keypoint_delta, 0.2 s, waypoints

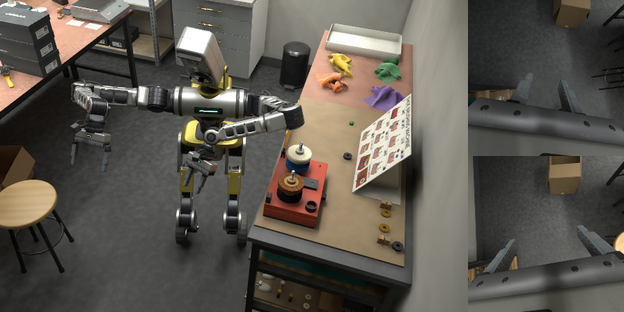R -483 1010 1045, -16 82 -55, -96 0 29, 110. L -120 1105 1038, -35 82 -45, -78 0 62, 49. Base. Camera 1232, 2 67 74, 100 -3 0

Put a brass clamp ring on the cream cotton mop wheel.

R500500500 L547482495506499488513499497 B500500500
